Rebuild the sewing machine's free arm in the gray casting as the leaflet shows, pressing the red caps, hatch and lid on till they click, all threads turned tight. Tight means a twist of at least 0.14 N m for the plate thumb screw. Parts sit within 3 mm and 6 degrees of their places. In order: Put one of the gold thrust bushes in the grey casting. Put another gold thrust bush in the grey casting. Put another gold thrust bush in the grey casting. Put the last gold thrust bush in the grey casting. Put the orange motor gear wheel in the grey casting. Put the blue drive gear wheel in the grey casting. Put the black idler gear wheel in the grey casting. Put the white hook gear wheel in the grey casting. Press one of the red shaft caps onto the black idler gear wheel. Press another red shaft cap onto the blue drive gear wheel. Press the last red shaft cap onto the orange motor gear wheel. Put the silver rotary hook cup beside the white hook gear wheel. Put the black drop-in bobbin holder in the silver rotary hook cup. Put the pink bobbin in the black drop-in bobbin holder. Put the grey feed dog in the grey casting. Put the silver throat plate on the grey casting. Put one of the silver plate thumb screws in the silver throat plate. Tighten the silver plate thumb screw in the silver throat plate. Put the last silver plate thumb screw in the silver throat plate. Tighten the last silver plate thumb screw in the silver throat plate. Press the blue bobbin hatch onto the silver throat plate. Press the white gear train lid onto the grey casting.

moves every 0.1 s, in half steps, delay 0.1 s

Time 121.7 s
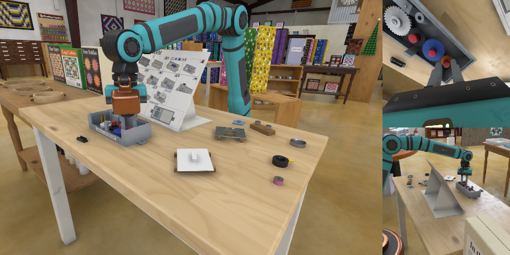C522 R455561397501600500596499527023

R633454500500506500500
R662470501500508500538
R676486501500508500500
R681494501500510500500
R683496501500510500500
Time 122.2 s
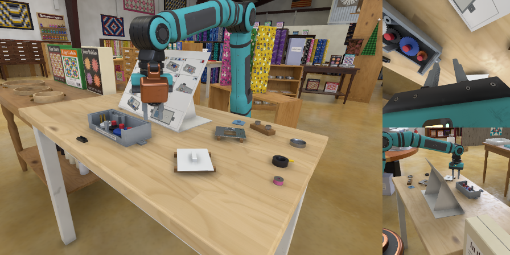C522 R480553397500600500597500523054

R684498503500510500500
R684498503500510498500
R685498503498512498500
R685498502498512498500
R684498501498512498500
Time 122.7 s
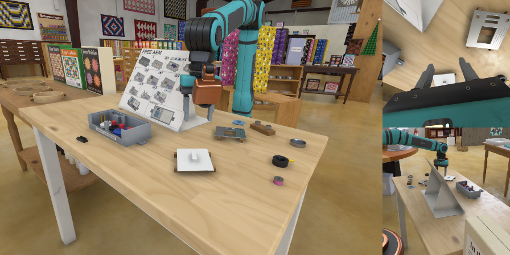C522 R511553397500600500599500517061

R684498502500512498500
R684496502500512498500
R683498503500512498500
R685496502500510498500
R685498503500510498500
